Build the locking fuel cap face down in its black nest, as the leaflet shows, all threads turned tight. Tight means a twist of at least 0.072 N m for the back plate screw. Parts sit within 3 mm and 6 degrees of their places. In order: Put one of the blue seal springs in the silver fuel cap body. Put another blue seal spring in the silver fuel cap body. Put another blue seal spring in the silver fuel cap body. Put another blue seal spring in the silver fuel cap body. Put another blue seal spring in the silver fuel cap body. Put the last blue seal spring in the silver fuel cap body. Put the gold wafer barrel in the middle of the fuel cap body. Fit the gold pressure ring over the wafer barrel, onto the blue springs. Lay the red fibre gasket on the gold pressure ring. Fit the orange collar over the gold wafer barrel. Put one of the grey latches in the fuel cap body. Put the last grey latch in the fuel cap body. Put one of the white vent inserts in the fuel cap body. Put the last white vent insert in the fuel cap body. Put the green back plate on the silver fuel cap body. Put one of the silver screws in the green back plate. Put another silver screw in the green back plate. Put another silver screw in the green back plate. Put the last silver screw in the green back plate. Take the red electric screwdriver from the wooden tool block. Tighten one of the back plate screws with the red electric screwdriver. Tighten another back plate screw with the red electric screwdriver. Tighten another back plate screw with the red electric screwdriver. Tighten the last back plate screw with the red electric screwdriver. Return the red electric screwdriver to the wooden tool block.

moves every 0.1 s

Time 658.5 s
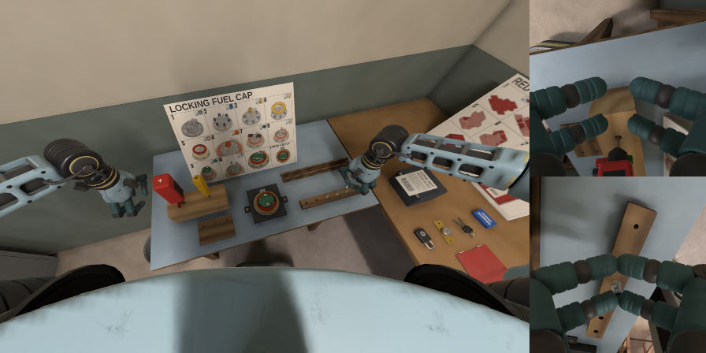C560 R579637325500600501556500417000t519493608i519506609m481508609r481492609e624552271 L409625303500600500491500600016t519516609i519484609m481484609r481516609e377548237 E500560

R429487483499504500500
R427493483499504500500
R427497483499505500500
R426499483500505501500
R426500483500505501500e458510540
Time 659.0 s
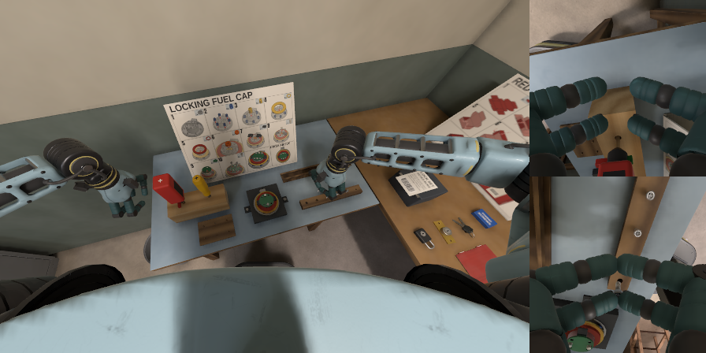C560 R551634319501600500551499414000t519493608i519506609m481508609r481492609e614554284 L409625303500600500491500600016t519516609i519484609m481484609r481516609e377548237 E500560

R426502482500504501500e454510539
R427504482500504501500
R429506482500504501500
R436507484500504501500
R446508486
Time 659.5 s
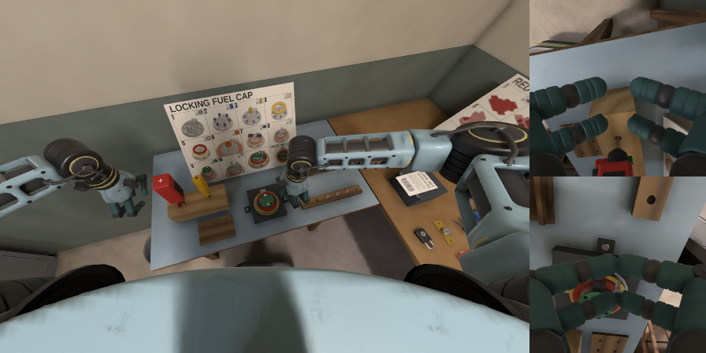C560 R524636313501600500545499411000t519493608i519506609m481508609r481492609e595559298 L409625303500600500491500600016t519516609i519484609m481484609r481516609e377548237 E500560

R464510490
R480510494501501501500
R493508497
hold
hold
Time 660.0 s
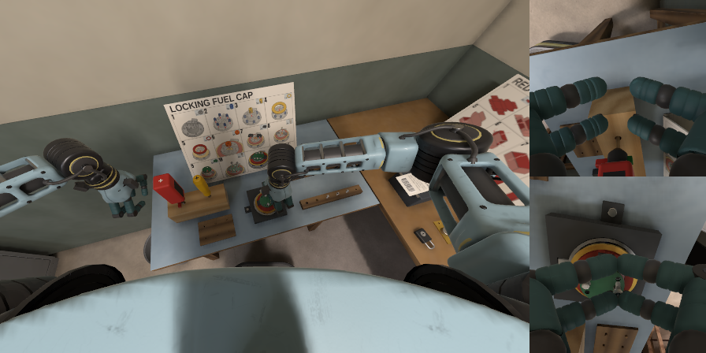C560 R515639311500600500544500410000t519493608i519506609m481508609r481492609e587562301 L409625303500600500491500600016t519516609i519484609m481484609r481516609e377548237 E500560

hold
hold
R501501500
R501502500
R502504499
R501504499
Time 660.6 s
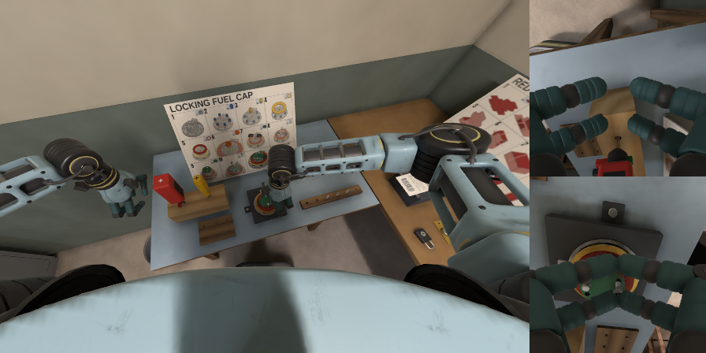C560 R515640311500600500544500410000t519493608i519506609m481508609r481492609e587563301 L409625303500600500491500600016t519516609i519484609m481484609r481516609e377548237 E500560

R501505499
R501504499
R501503499
hold
hold
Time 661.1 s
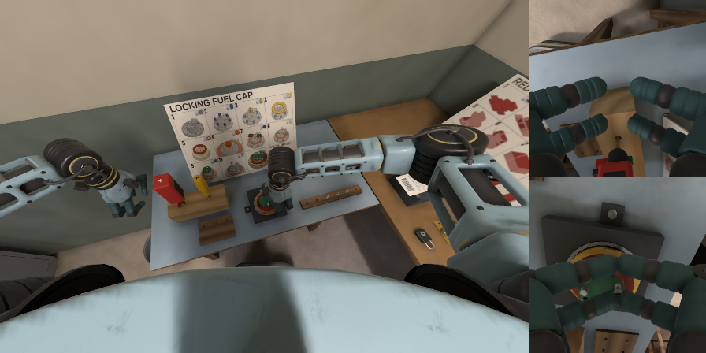C560 R515641311500600500544500410000t519493608i519506609m481508609r481492609e587564300 L409625303500600500491500600016t519516609i519484609m481484609r481516609e377548237 E500560

hold
R501503499
R500505499
R500505499
hold
hold
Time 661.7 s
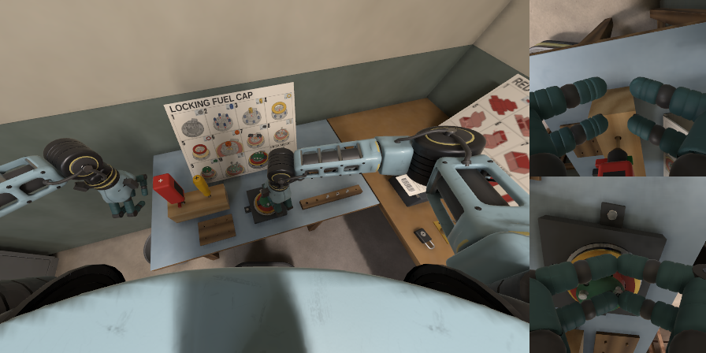C560 R515643311500600500544500410000t519493608i519506609m481508609r481492609e587564300 L409625303500600500491500600016t519516609i519484609m481484609r481516609e377548237 E500560

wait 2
R501500499i500500499
Rt500497500i500503499m500502499r500498499
Rt500494500i500507500m500505500r500494500
Rt500493500i500507500m500507500r500493500
Rt500495501i500506501
hold
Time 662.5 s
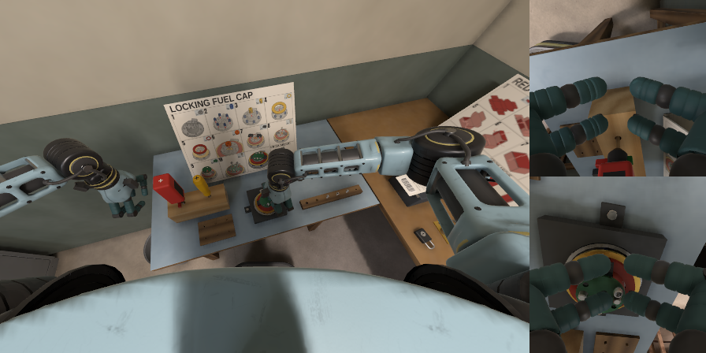C560 R515643311500600500544500410010t519487609i519513609m481513609r481487609e587564300 L409625303500600500491500600016t519516609i519484609m481484609r481516609e377548237 E500560

hold
hold
R501497499
R501492499
R509489501500499500500
R523488504500497500500
